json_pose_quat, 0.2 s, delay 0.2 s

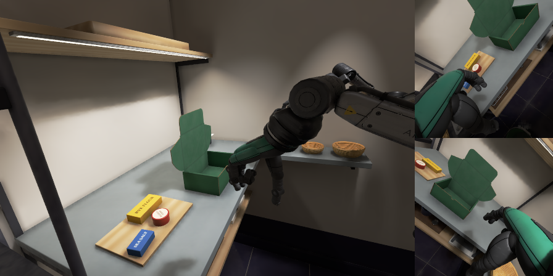R 421 -371 254, 23 -3 -97, 96 -13 24, 96, tips 15 -12 123, 23 106 124, 6 106 125, -10 40 66, -21 39 60. L 615 113 212, 0 -1 -100, -81 59 0, 70, tips 15 -5 125, 24 -89 126, 7 -89 125, -10 -40 66, -21 -39 59. Base. Camera 635 470 441, 19 -93 -30, -98 -18 -8
{"right": {"position": [0.421, -0.371, 0.254], "rotation": [0.087, 0.748, 0.653, 0.081], "gripper": 0.096, "thumb": [0.015, -0.012, 0.123], "index": [0.023, 0.106, 0.124], "middle": [0.006, 0.106, 0.125], "ring": [-0.010, 0.040, 0.066], "little": [-0.021, 0.039, 0.060]}, "left": {"position": [0.615, 0.113, 0.212], "rotation": [0.004, 0.454, -0.891, 0.003], "gripper": 0.070, "thumb": [0.015, -0.005, 0.125], "index": [0.024, -0.089, 0.126], "middle": [0.007, -0.089, 0.125], "ring": [-0.010, -0.040, 0.066], "little": [-0.021, -0.039, 0.059]}, "base": [0.000, 0.000, 0.000]}

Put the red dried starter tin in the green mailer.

{"right": {"middle": [0.005, 0.106, 0.125], "ring": [-0.010, 0.041, 0.066], "little": [-0.021, 0.038, 0.060]}, "left": {"position": [0.629, 0.144, 0.116], "rotation": [0.001, 0.346, -0.938, 0.000], "thumb": [0.015, -0.004, 0.125], "index": [0.024, -0.090, 0.126], "ring": [-0.010, -0.040, 0.065]}}
